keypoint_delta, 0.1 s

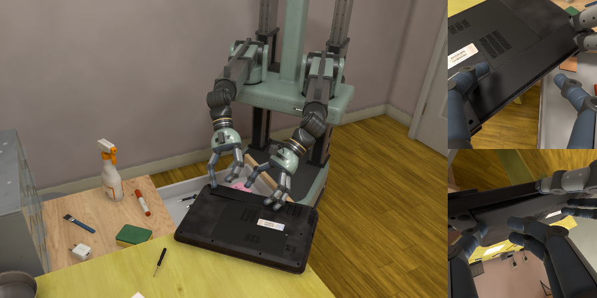R 28 688 897, 16 68 -71, 93 -35 -12, 29, tips 0 -57 147, 12 -11 139, -12 -11 139. L 107 715 870, -62 65 -43, -52 6 85, 95, tips 0 52 146, 12 -51 147, -12 -69 144. Camera 1000, 0 55 84, 100 -1 0

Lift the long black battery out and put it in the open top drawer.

R505502496512497498503498501t500507501i500508505m500509505 L492505501507495495482503523t500500500i500500500m500559496
